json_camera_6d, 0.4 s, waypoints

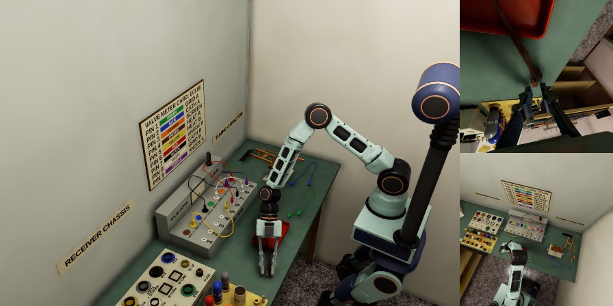R 144 439 1466, -4 99 -9, 100 3 -7, 23. Base. Camera 1226, 0 -83 -56
{"arm": {"position": [0.144, 0.439, 1.466], "rotation": [0.066, 0.096, 0.993, 0.997, 0.033, -0.070], "gripper": 0.023}, "base": [0.000, 0.000, 0.000]}

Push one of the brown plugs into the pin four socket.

{"arm": {"position": [0.144, 0.445, 1.477], "rotation": [0.066, 0.097, 0.993, 0.997, 0.041, -0.071], "gripper": 0.023}, "base": [0.000, 0.000, 0.000]}
